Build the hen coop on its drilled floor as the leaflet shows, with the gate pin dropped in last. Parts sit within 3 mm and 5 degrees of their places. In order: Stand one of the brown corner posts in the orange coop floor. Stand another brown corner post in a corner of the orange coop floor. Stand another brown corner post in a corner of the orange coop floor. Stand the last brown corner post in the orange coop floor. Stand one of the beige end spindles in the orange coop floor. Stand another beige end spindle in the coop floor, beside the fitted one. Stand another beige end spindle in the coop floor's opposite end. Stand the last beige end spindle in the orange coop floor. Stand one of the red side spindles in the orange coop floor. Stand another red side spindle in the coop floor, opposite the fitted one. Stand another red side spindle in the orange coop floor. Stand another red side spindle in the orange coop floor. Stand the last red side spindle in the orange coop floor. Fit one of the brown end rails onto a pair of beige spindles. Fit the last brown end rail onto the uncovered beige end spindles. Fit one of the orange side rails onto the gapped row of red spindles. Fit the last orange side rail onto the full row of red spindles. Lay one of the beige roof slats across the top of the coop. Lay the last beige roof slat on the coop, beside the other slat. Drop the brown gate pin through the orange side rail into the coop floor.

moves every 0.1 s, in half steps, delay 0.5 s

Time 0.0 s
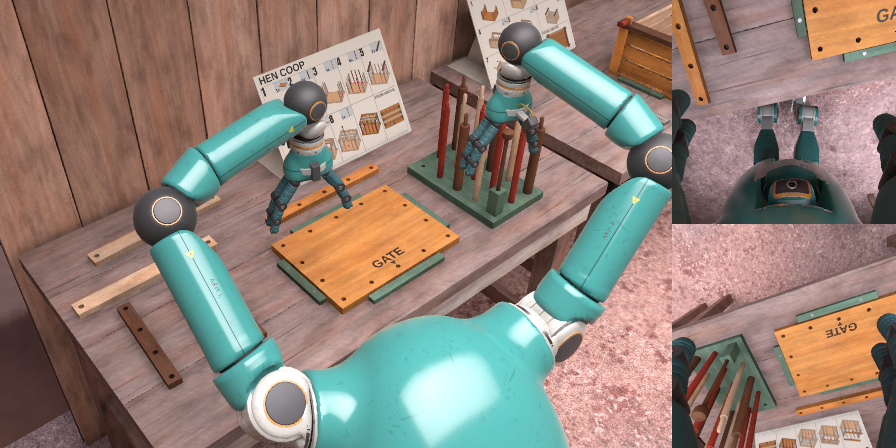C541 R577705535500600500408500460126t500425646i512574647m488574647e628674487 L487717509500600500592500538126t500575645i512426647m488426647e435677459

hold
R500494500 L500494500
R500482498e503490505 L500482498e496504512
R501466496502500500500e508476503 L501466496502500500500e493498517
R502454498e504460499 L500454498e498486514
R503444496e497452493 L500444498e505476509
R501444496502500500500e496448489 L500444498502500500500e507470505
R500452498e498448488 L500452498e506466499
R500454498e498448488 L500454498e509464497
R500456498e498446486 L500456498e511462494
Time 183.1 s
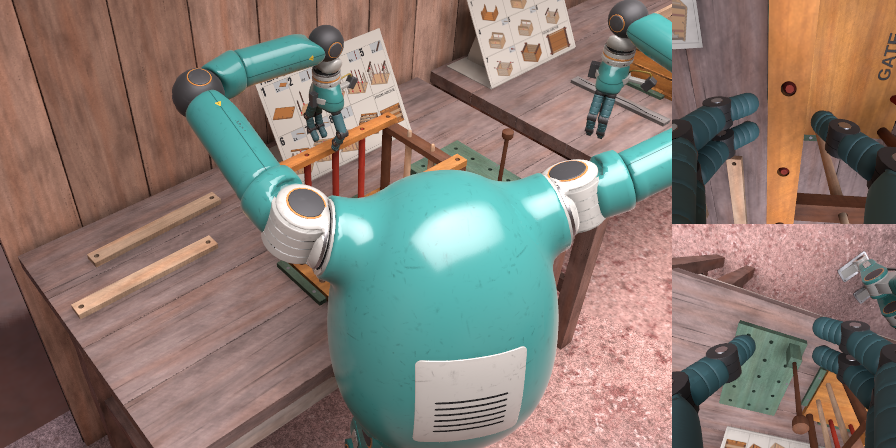C541 R636713574500600500453500412041t500470645i512528647m488529646e674669511 L493727587500600503562503421050t500535646i512468647m488468647e436670536

L403542520
L407548521
L410552519500498500500e480522487
L410554519e484522489
L412556520500498502500
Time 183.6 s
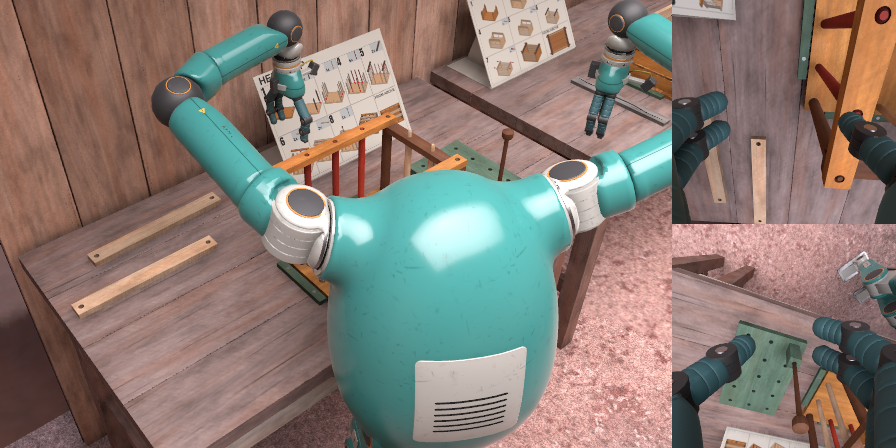C541 R636713574500600500453500412041t500470645i512528647m488529646e674669511 L472724592500600503562502422080t500549646i512452647m488452647e429671530

L414558518498498502500
L414560518
L414562518500498500500
L418564517500498500500
L422566516
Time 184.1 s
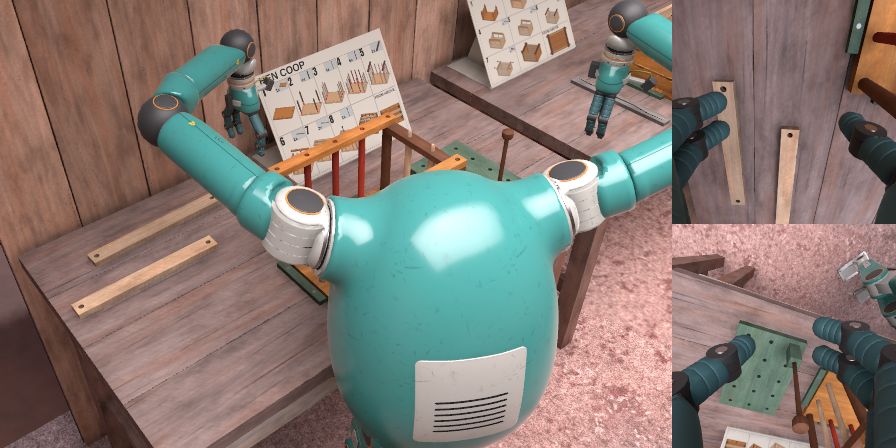C541 R636713574500600500453500412041t500470645i512528647m488529646e674669511 L447738598501600502563501423080t500549646i512452646m488452646e423678526

L435572514500500500500
L447572512
L468558507
L487540504
L496520501
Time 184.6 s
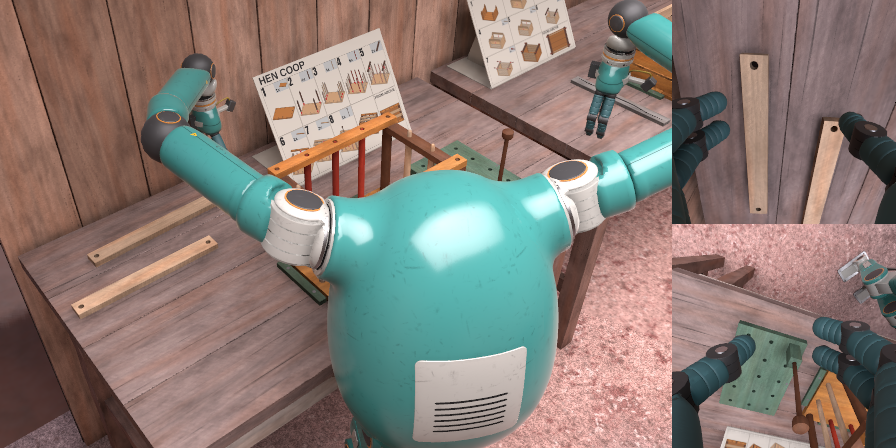C541 R636713574500600500453500412041t500470645i512528647m488529646e674669511 L422756604501600501564500424080t500549646i512452646m488452646e423690529

hold
L500500500500498500500
hold
hold
L489506490t500495500i500504500m500505500
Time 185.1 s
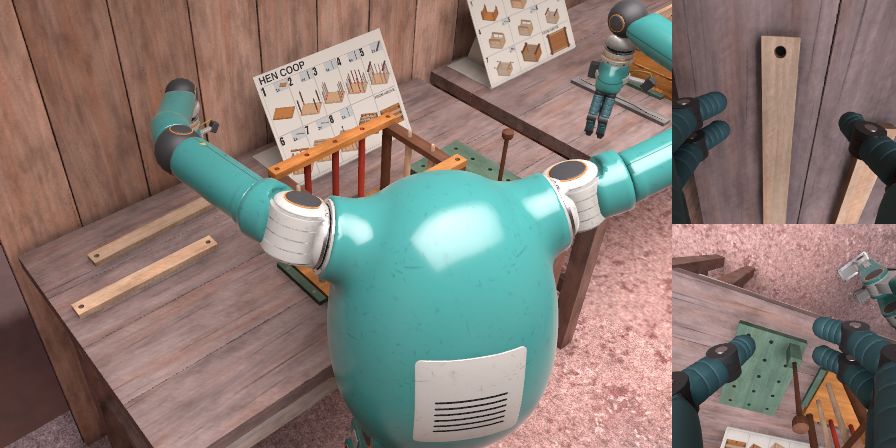C541 R636713574500600500453500412041t500470645i512528647m488529646e674669511 L415769606501600501564500424080t500549646i512452646m488452646e425698532

L477512480t500494500i500505500
L459522465i500505500m500505500
L447530455i500505500m500505500
L434536446i500505500m500505500
L432536444t500496500i500505500m500505500
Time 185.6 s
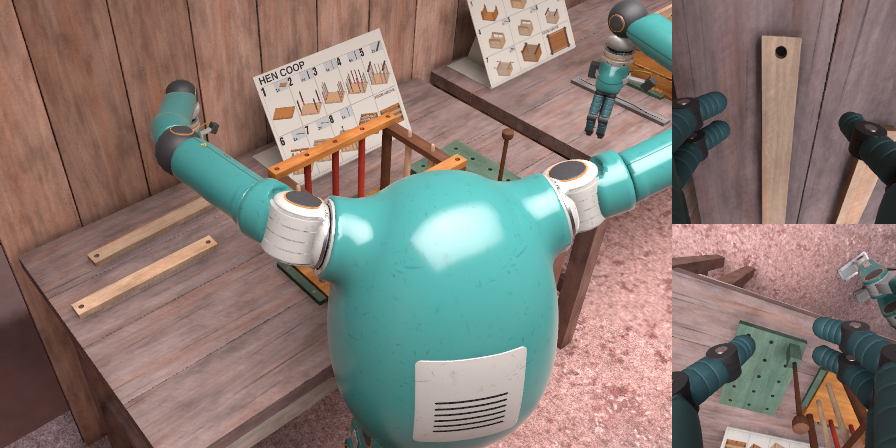C541 R636713574500600500453500412041t500470645i512528647m488529646e674669511 L414769606501600501565500424080t500549646i512452646m488452646e426698532

L434536445i500505500m500505500
L439534449t500495500i500505500m500505500
L456534462t500495500i500505500m500505500
L471532477t500495500i500505500m500505500
L486530488t500495500i500505500m500505500
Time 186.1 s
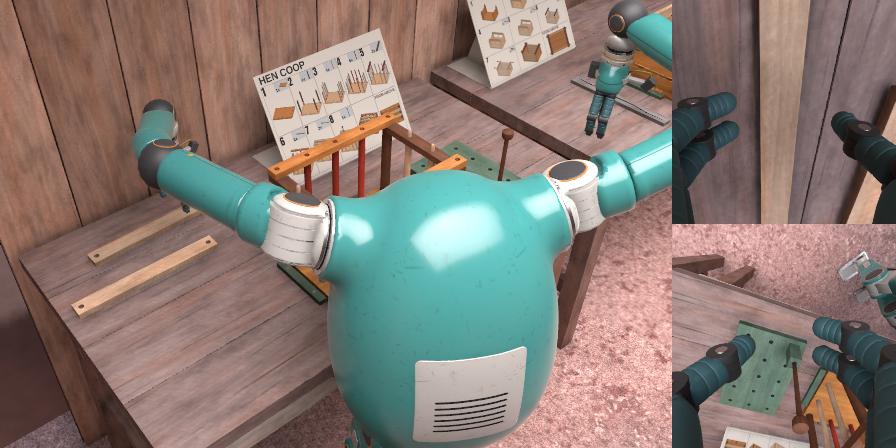C541 R636713574500600500453500412041t500470645i512528647m488529646e674669511 L401777595501600501565500424067t500543646i512459646m488460646e419700524

L495526495t500495500i500505500m500505500
L498516498t500495500i500505500m500505500
Lt500495500i500505500m500505500
Lt500495500i500505500m500505500
Lt500494500i500505500m500505500
